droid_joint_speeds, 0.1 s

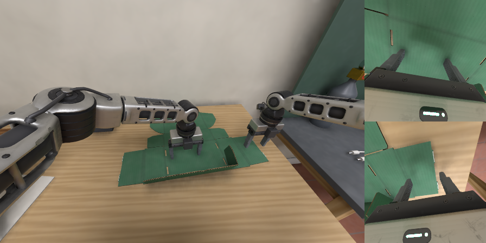R joints 87 50 -105 75 97 -71 15, 511 -327 34, 0 7 -100, 14 -99 -7, 70. L joints 88 -1 -112 63 98 -70 71, 485 -32 15, 0 0 -100, 14 -99 0, 100. Torso joints 365. Base. Camera 122 -3 471, 78 -3 -62, -4 -100 0

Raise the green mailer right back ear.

[-0.03, -0.03, -0.01, -0.05, 0.01, 0.03, -0.02, 0.37, 0.06, 0.02, 0.03, 0.05, 0.03, -0.05, 0.02, 0.09, -0.031, 0.000, 0.000, 0.00]
